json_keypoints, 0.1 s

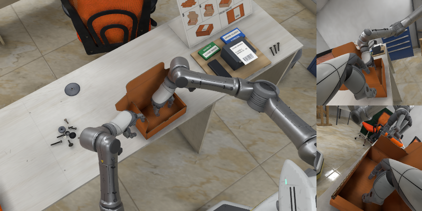R 677 20 20, -5 -5 -100, -11 99 -4, 30, tips 13 18 135, 16 83 136, 7 47 80, -11 44 71. L 618 176 125, -6 -40 -91, -45 83 -33, 30, tips 13 -18 134, 16 -83 135, 6 -47 80, -11 -43 71. Base. Camera 120 372 1302, 41 -24 -88, -52 -86 -1
{"right": {"points": [682.5, 25.9, 140.0, 679.7, -5.0, 21.4, 674.3, 45.2, 19.2], "thumb": [13.2, 18.2, 134.5], "index": [16.2, 82.7, 135.6], "middle": [7.1, 47.1, 79.9], "ring": [-10.8, 43.8, 71.0]}, "left": {"points": [625.9, 224.7, 234.5, 606.8, 197.1, 116.6, 629.6, 155.4, 133.4], "thumb": [13.3, -18.3, 134.0], "index": [15.8, -83.0, 135.3], "middle": [6.5, -46.7, 80.0], "ring": [-10.8, -43.5, 71.4]}, "base": [0.0, 0.0, 0.000]}

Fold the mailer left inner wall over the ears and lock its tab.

{"right": {"points": [682.6, 27.9, 132.1, 679.9, -7.4, 14.2, 674.2, 46.9, 10.7], "thumb": [13.1, 17.8, 134.5], "index": [15.2, 91.7, 136.6], "middle": [7.1, 47.1, 80.0], "ring": [-10.8, 43.8, 71.1]}, "left": {"points": [634.0, 215.6, 222.0, 618.4, 188.1, 103.5, 634.6, 143.9, 122.5], "thumb": [13.2, -18.6, 134.0], "index": [15.4, -84.1, 135.4], "middle": [6.5, -46.8, 80.0], "ring": [-10.8, -43.4, 71.4]}, "base": [0.0, -0.1, 0.000]}
